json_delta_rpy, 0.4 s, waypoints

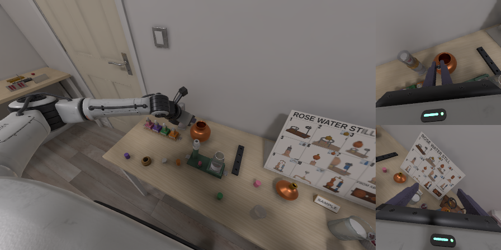R 336 -514 1056, 83 1 -55, 28 -87 41, 128. L 589 162 906, 64 -23 -73, -33 -94 0, 14. Base. Head 20 46. Camera 146 27 1341, 66 23 -72, 33 -94 0

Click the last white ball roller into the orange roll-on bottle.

{"right": {"position": {"x": 0.1, "y": -0.1, "z": -0.1}}, "left": {"position": {"x": -7.6, "y": 86.1, "z": -20.5}, "rotation": {"roll": 0.1, "pitch": 0.0, "yaw": 4.7}, "grip": 0.00}, "base": {"forward": 0.1, "left": 0.0, "turn_left": 0.0}}
